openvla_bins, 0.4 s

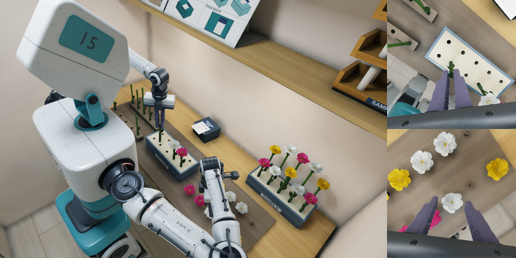R 76 313 931, 8 74 67, -7 68 -73, 58. L -158 -20 1090, -9 73 68, 99 12 1, 11. Base. Camera 945, 9 -73 -68

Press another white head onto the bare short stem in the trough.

130 134 128 128 128 128 116 128 128 128 128 128 128 14 128 128 128
